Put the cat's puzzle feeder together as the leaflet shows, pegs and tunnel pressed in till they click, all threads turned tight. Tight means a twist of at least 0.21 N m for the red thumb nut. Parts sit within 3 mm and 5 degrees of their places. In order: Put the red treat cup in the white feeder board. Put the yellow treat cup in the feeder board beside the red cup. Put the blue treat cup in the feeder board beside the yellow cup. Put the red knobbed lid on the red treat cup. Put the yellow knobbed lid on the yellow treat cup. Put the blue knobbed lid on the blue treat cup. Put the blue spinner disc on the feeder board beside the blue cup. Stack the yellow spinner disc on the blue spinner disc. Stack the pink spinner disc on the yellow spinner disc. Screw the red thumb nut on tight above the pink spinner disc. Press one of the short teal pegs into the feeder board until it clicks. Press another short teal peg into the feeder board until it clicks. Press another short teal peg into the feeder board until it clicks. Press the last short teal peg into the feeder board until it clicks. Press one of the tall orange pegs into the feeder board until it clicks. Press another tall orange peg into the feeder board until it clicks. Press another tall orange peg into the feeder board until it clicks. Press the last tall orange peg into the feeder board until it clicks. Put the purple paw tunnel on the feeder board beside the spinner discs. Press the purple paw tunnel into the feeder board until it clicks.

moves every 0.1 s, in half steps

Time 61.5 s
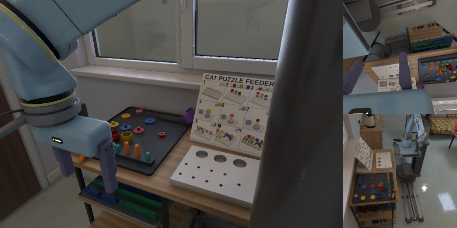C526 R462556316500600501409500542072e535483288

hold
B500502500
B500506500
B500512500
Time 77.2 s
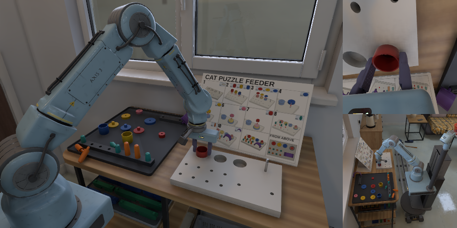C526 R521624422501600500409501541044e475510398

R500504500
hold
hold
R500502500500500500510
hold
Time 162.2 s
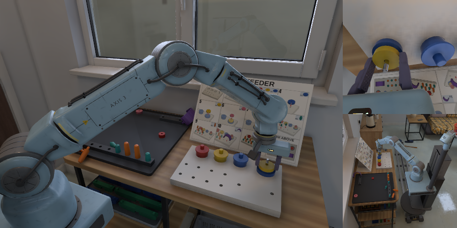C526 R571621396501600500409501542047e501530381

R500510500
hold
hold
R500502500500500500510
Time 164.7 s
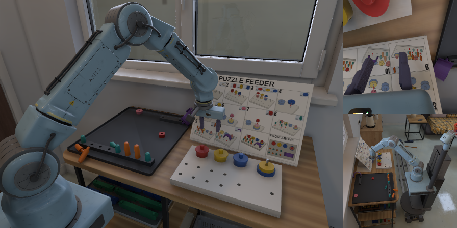C526 R528609442505599509409501542052e472509401

R427498580505500497500
R427500580505500497500
R427500580505500497500
R427500580505500497500
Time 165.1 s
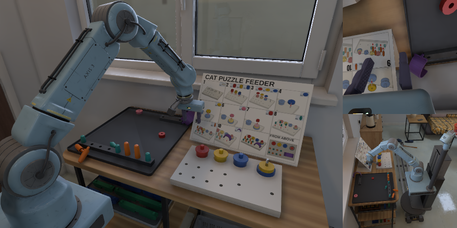C526 R511609460508599513409501542052e461509409

R427500578504500499500e449508543
R427500580504500499500
R426500581505500497500
R427502580505500497500
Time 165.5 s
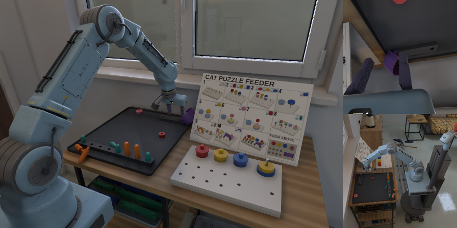C526 R495609478509598517409501542052e450511418

R427504580505498497500
R427506578505500497500
R427508578505500497500
R427510580505500497500
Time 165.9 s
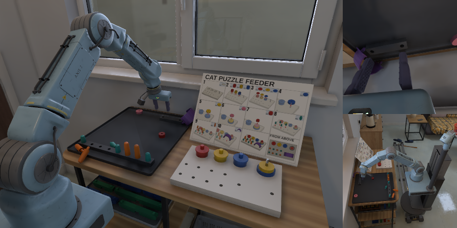C526 R479610495511597520409501542052e439516426

R429512578505500497500
R430514576505500497500
R427516580507500498500
R427516578
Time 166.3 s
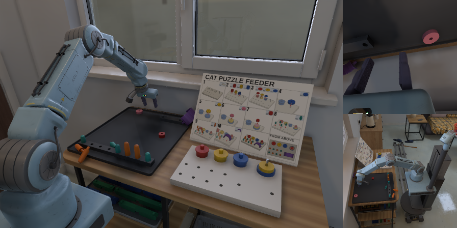C526 R465613511512596524409501542052e429525435

R430518574504500499500
R436524570505500497500
R443528562505500497500
R465532537
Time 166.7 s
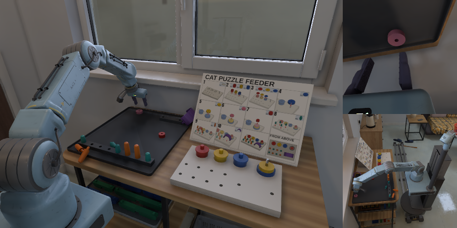C526 R448618528514595527409501542052e420538442

R484534516
R499520504
R500506500
hold
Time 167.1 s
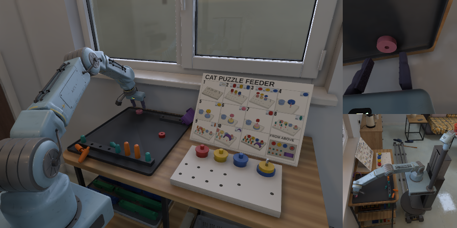C526 R446623530514595528409501542052e420543444

hold
R500512500
R500524500502500501500
R501530503503500499500
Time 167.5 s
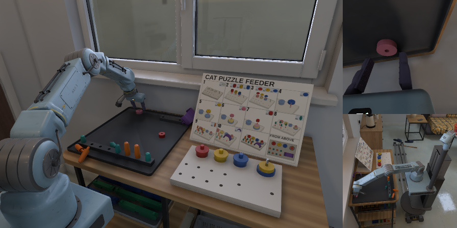C526 R446625530514595528409501542052e420544444

R502526501503500499500
R504518499
R508508496
hold
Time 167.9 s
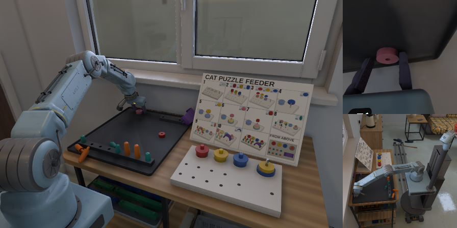C526 R447630530514595529409501542052e420546445

R503500499
hold
R500500500500500500460
R500500500500500500460
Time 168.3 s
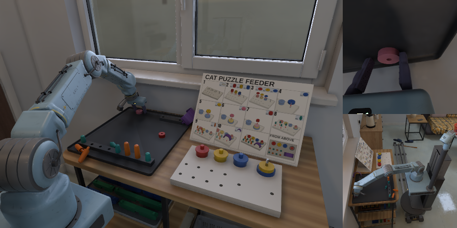C526 R447630530514595529409501542047e420545445

R500500500500500500460
R500502500500500500460
R500502500500500500490
R500500500500500500490
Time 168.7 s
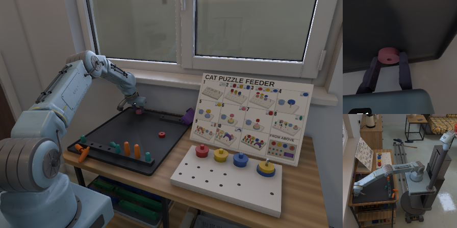C526 R447630530514595529409501542035e421545445

R500500500500500500490
hold
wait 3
R501486496
R506474489
